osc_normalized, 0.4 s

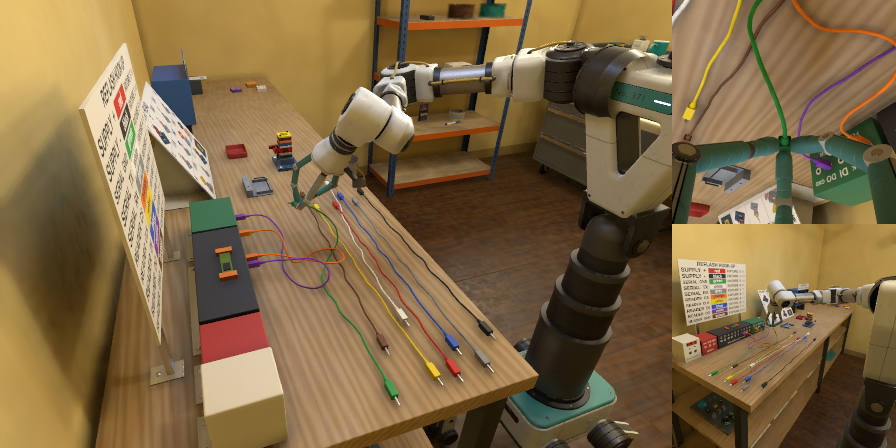R 634 -326 106, 34 -47 -82, 94 18 29, 5, tips 0 -11 199, 10 7 199, -4 2 197. Base. Camera 836 505 567, -28 -80 -53, -94 33 0

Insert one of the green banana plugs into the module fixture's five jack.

[0.091, 0.333, 0.018, -0.041, -0.067, 0.431, 1.00, 0.000, 0.000, 0.000, 0.002, -0.010, 0.000, 0.000, 0.000, 0.000, 0.000, 0.000, 0.000]
